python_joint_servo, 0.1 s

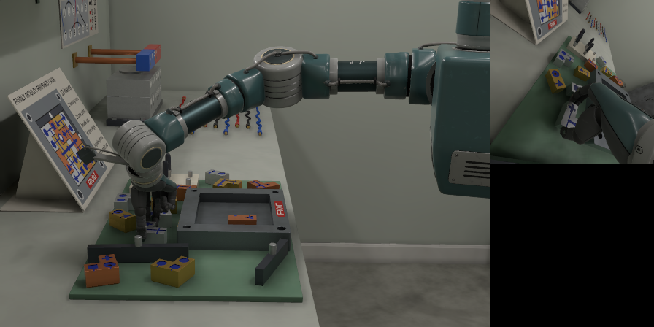R joints 89 -1 -112 54 76 -99 138, 631 -6 892, 1 0 -100, 15 -99 0, 49, tips 15 14 124, 23 78 125, 7 78 125, -10 41 60, -21 40 54. Torso joints 698. Base. Camera 162 1100 1382, 23 -93 -29, -97 -25 2
arm.servo_j([1.553, -0.023, -1.953, 0.945, 1.333, -1.725, 2.401])
arm.gripper.move(0.049)
arm.move_thumb(0.015, 0.014, 0.124)
arm.move_index(0.023, 0.078, 0.125)
arm.move_middle(0.007, 0.078, 0.125)
arm.move_ring(-0.010, 0.041, 0.060)
arm.move_little(-0.021, 0.040, 0.054)
torso.move(0.698)
base.move(0.000, 0.000, 0.000)

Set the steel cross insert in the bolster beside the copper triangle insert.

arm.servo_j([1.581, -0.011, -1.936, 0.972, 1.340, -1.748, 2.396])
arm.gripper.move(0.035)
arm.move_thumb(0.018, 0.048, 0.115)
arm.move_index(0.022, 0.059, 0.121)
arm.move_middle(0.006, 0.059, 0.119)
arm.move_ring(-0.010, 0.042, 0.057)
arm.move_little(-0.021, 0.040, 0.053)
